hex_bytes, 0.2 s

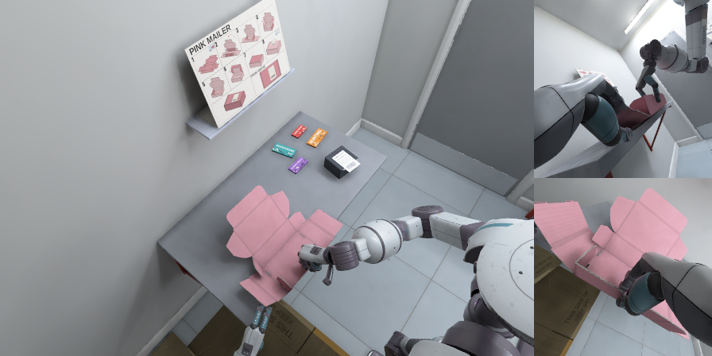R 101 1309 509, 0 100 -2, -77 2 63, 0, tips 22 47 152, 30 65 154, 7 65 153. L -75 1319 323, 32 47 82, -16 88 -44, 43, tips 21 -26 153, 30 -90 155, 6 -90 154. Base. Camera 2212, -4 81 59, 100 5 0

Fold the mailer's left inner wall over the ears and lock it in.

800800800800800800FFF8008008008008008008008008007BE68587475191489998E7FE8108008007EE8008007E67FF800800800
